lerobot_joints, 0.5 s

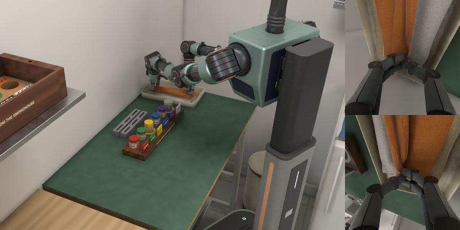R joints 54 -12 30 8 -100 70, 579 -58 42, -30 21 -93, 47 -81 -34, 0, tips 0 -3 142, 12 7 146, -12 4 144. L joints 53 -11 31 8 -61 -50, 732 53 42, 35 -28 -89, -49 76 -43, 0, tips 0 6 142, 12 -4 145, -12 -6 144. Torso joints 751. Base. Camera -840 1192 1106, 66 -53 -54, -62 -79 2
{"right_j1.pos": 53.8, "right_j2.pos": -12.3, "right_j3.pos": 30.4, "right_j4.pos": 8.3, "right_j5.pos": -99.8, "right_j6.pos": 69.6, "right_grip.pos": 0, "right_thumb_x.pos": 0.0, "right_thumb_y.pos": -3.2, "right_thumb_z.pos": 141.7, "right_index_x.pos": 11.5, "right_index_y.pos": 6.5, "right_index_z.pos": 145.5, "right_middle_x.pos": -11.5, "right_middle_y.pos": 3.9, "right_middle_z.pos": 144.4, "left_j1.pos": 52.9, "left_j2.pos": -11.2, "left_j3.pos": 30.9, "left_j4.pos": 7.6, "left_j5.pos": -60.9, "left_j6.pos": -50.3, "left_grip.pos": 0, "left_thumb_x.pos": 0.0, "left_thumb_y.pos": 6.5, "left_thumb_z.pos": 142.1, "left_index_x.pos": 11.5, "left_index_y.pos": -4.1, "left_index_z.pos": 145.3, "left_middle_x.pos": -11.5, "left_middle_y.pos": -6.4, "left_middle_z.pos": 144.2, "t1.pos": 751.2, "forward.pos": 0.0, "left.pos": 0.0, "turn_left.pos": 0.0}

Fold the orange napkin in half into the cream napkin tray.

{"right_j1.pos": 49.9, "right_j2.pos": -12.0, "right_j3.pos": 37.8, "right_j4.pos": 11.0, "right_j5.pos": -102.2, "right_j6.pos": 70.6, "right_grip.pos": 18, "right_thumb_x.pos": 0.0, "right_thumb_y.pos": -21.7, "right_thumb_z.pos": 146.0, "right_index_x.pos": 11.5, "right_index_y.pos": 17.8, "right_index_z.pos": 146.5, "right_middle_x.pos": -11.5, "right_middle_y.pos": 19.5, "right_middle_z.pos": 146.9, "left_j1.pos": 54.1, "left_j2.pos": -11.8, "left_j3.pos": 29.2, "left_j4.pos": 4.6, "left_j5.pos": -61.9, "left_j6.pos": -50.1, "left_grip.pos": 18, "left_thumb_x.pos": 0.0, "left_thumb_y.pos": 20.9, "left_thumb_z.pos": 145.6, "left_index_x.pos": 11.5, "left_index_y.pos": -20.3, "left_index_z.pos": 146.0, "left_middle_x.pos": -11.5, "left_middle_y.pos": -19.0, "left_middle_z.pos": 146.5, "t1.pos": 751.2, "forward.pos": -0.1, "left.pos": -0.1, "turn_left.pos": 0.0}
